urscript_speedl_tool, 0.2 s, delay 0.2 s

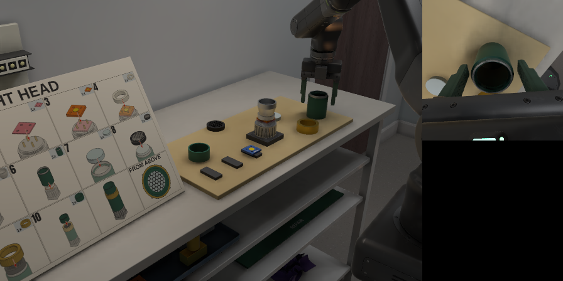R 320 494 1260, 0 100 0, 97 0 -26, 76. Base. Camera 560, 0 45 89, 100 0 0

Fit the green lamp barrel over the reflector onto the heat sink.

speedl(in_tool([0.000, 0.000, 0.000, 0.00, 0.00, 0.00]), a=5)
rq_move(126)
set_base([0.000, 0.000, 0.00])
